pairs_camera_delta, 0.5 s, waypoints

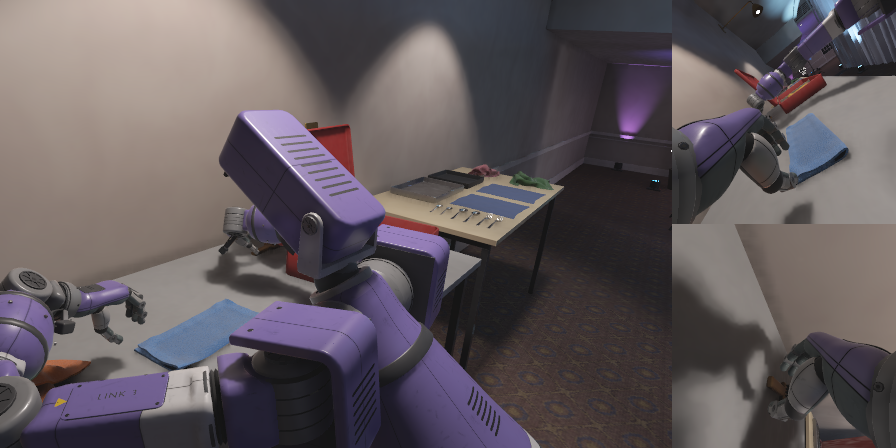R -271 72 1495, 40 55 73, -66 -38 65, 50, tips 15 15 124, 21 79 125, 4 79 125, -12 79 122. L -403 201 919, 12 76 64, -48 61 -63, 36, tips 15 -21 124, 21 -72 125, 4 -72 125, -13 -73 122. Base. Camera 604, 9 -95 -31

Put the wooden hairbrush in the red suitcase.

R: position x=+17 y=+12 z=+67 rotation rx=+0.1 ry=+0.0 rz=+0.1 grip=-1 thumb thumb_x=+0 thumb_y=+0 thumb_z=+0 index index_x=+0 index_y=+0 index_z=+0 ring ring_x=+0 ring_y=+0 ring_z=+0 | L: position x=+0 y=+0 z=+0 grip=-1 thumb thumb_x=+0 thumb_y=+0 thumb_z=+0 index index_x=+0 index_y=+0 index_z=+0 middle middle_x=+0 middle_y=+0 middle_z=+0 ring ring_x=+0 ring_y=+0 ring_z=+0 | base forward=+0 left=+0 turn_left=+0.0
